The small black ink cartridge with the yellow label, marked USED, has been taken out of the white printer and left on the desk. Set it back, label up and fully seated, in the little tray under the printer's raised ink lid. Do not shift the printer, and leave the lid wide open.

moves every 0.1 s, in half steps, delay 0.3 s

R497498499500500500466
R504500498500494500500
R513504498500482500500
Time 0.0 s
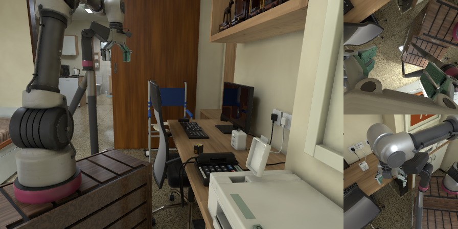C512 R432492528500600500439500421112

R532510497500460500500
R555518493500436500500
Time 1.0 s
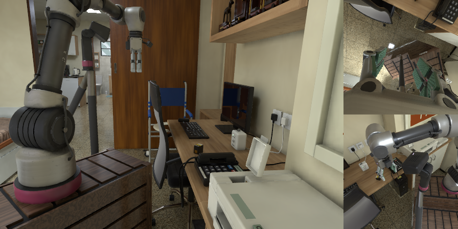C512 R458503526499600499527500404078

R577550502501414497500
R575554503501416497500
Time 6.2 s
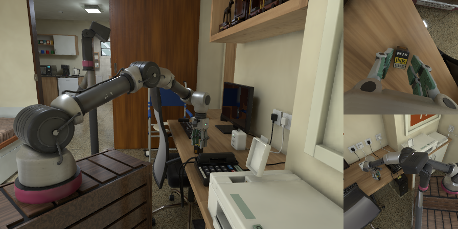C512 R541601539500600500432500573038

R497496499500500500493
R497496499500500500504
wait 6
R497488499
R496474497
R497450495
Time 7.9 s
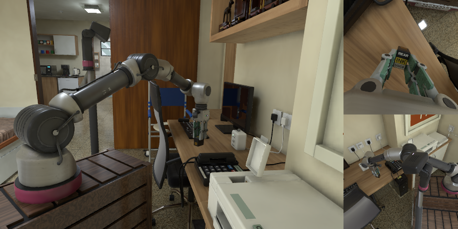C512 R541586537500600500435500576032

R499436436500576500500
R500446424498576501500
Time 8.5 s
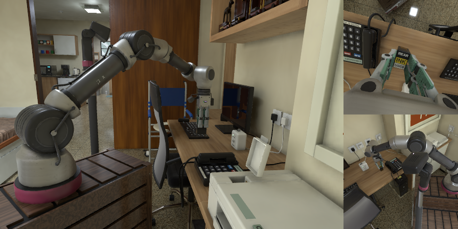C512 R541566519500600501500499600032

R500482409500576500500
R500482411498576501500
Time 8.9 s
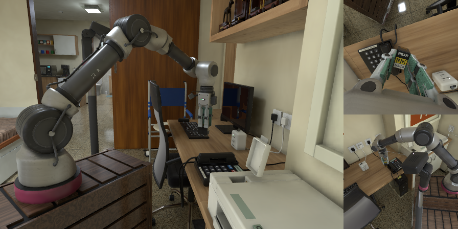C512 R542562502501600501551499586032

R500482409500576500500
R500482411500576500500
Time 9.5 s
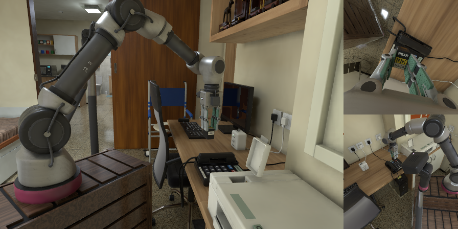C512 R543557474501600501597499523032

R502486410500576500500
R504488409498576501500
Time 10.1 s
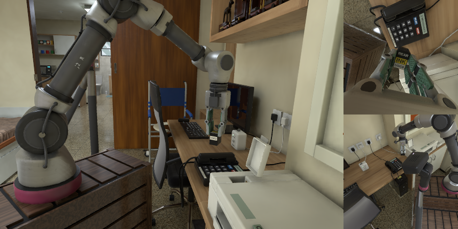C512 R544554447500600501584500445032

R510500412500574500500
R514504411500564500500
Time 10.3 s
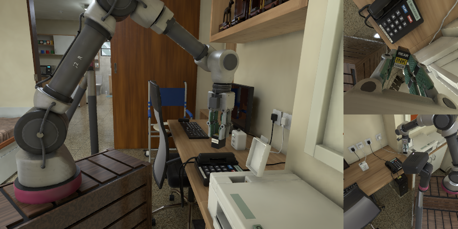C512 R545554438500600501567500425032

R515506412498552501500
R515506421498534501500
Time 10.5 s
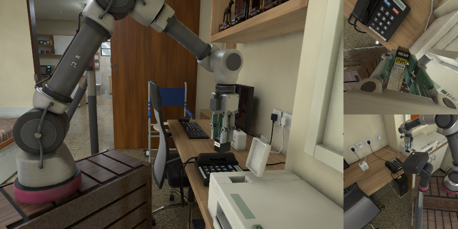C512 R546554428501600501544500410032

R514506433498518501500
R510504448499506498500
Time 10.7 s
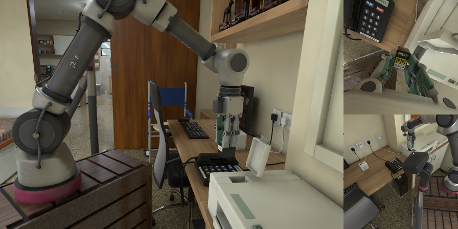C512 R548555419501600501524501403032

R506504463499502498500
R502500477
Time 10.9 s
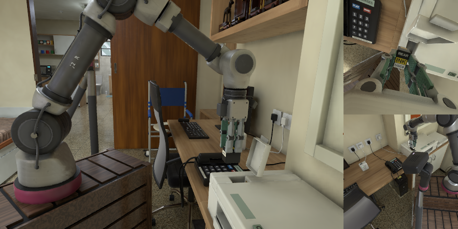C512 R550556412500600501513501401032

R501500488
hold
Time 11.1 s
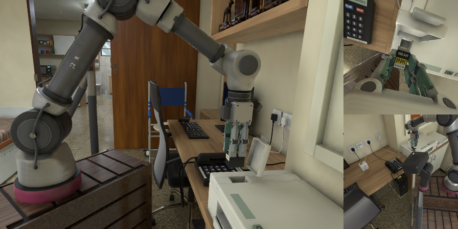C512 R551557407500600500512500401032

R497496499
hold
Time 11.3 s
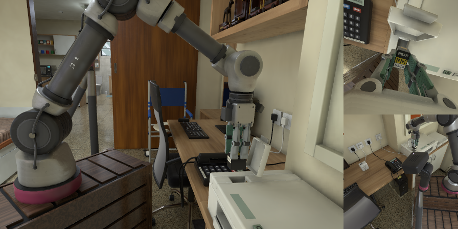C512 R551557404501600500512500401032

hold
hold
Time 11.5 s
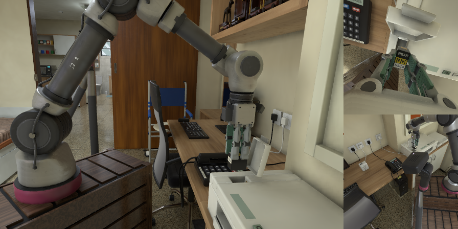C512 R551557404501600500512500401032

hold
hold
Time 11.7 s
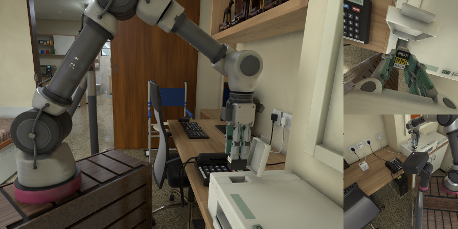C512 R551557404501600500512500401032

hold
R504502503
R509508505500498500500
R512516507
R513520509
R510524506
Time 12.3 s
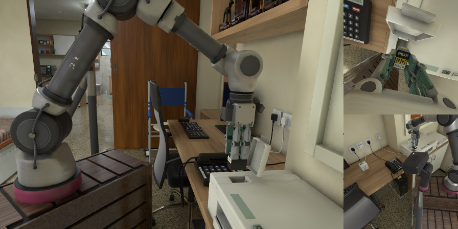C512 R552557404501600500512500401032

R504526503
R500522500
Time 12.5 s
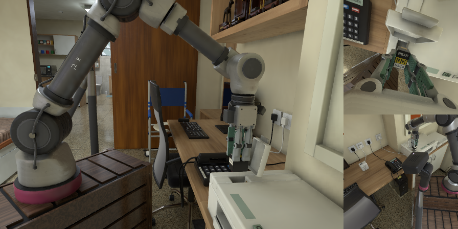C512 R553559405500600500512500401032

R498520501
R498520501
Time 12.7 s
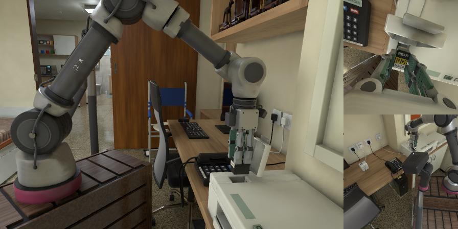C512 R555562406500600500513500401032

R498522501
R497524499
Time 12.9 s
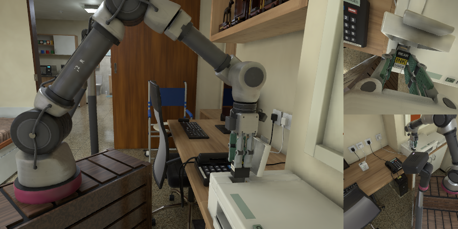C512 R555565406500600500513500401032

R497526499
R498526501
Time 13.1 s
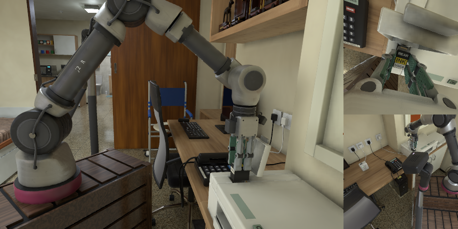C512 R555567406500600500513500401032

R498524501
R498520501
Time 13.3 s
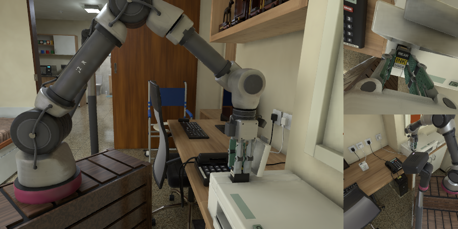C512 R555570406500600500513500401032

R498516501
R498510501
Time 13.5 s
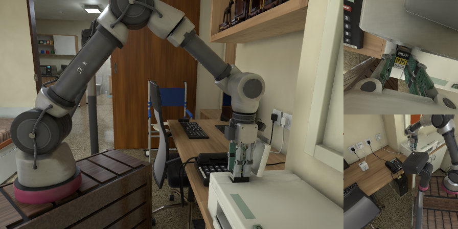C512 R555573406500600500512500401032

R497506499
hold
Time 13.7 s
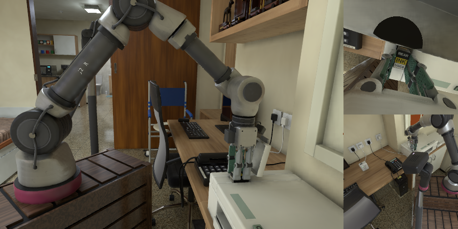C512 R555575406500600500512500401032

hold
R497504499500500500510
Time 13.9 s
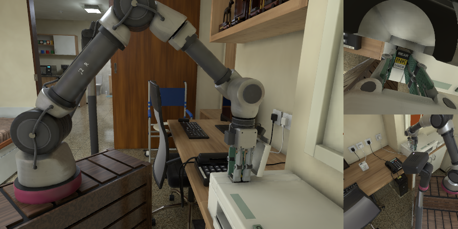C512 R555575406500600500512500401032

R497502499500500500512
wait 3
R496492502500500500528
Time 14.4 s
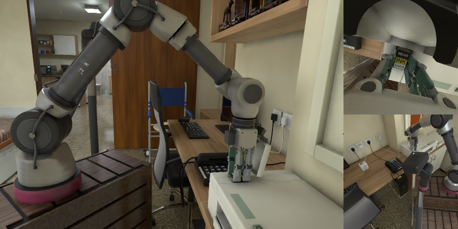C512 R555575406500600500512500401032

R496478502
R496460500
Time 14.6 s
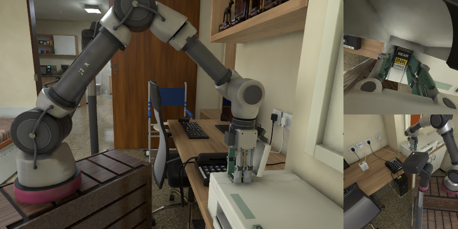C512 R555576406500600500512500401044

R492434497
R486416498
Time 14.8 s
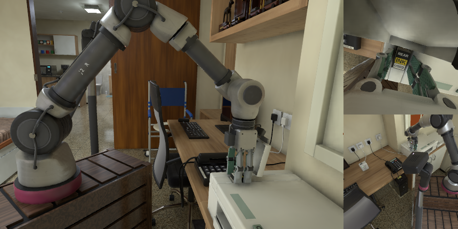C512 R555576406500600500512500401055

R481412498
R479420497
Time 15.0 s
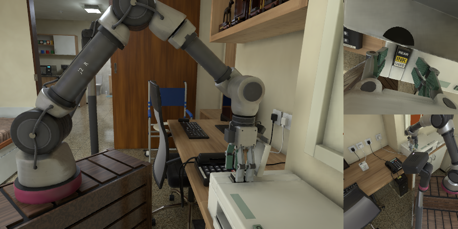C512 R555573406500600500512500401072

R481438498
R484454499
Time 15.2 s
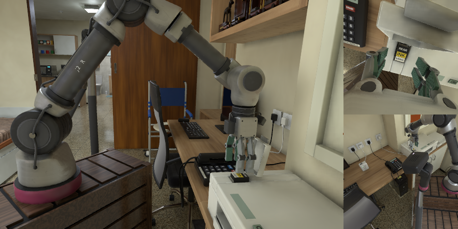C512 R554565406500600500512500401072

R489474501
R493484499
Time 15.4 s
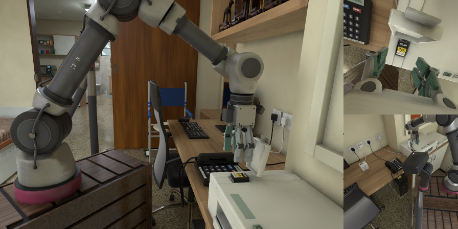C512 R552557405500600500512500401072

hold
hold
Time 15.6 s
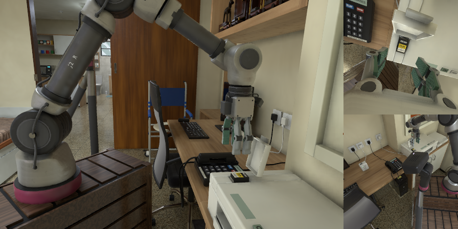C512 R550552405500600500512500401072

hold
hold
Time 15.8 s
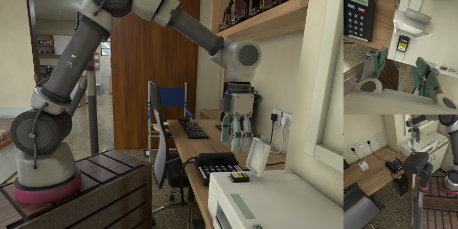C512 R550551405500600500512500401072

hold
hold
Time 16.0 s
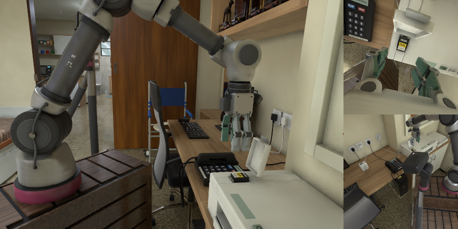C512 R550550405500600500512500401072

hold
hold
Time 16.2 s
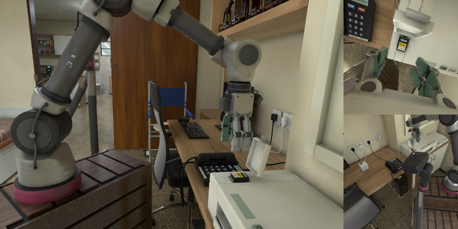C512 R550550405500600500512500401072

hold
hold
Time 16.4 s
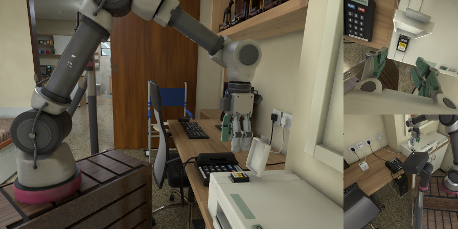C512 R550550405500600500512500401072

hold
hold
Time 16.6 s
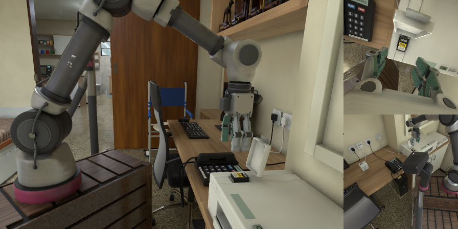C512 R550550405500600500512500401072

done
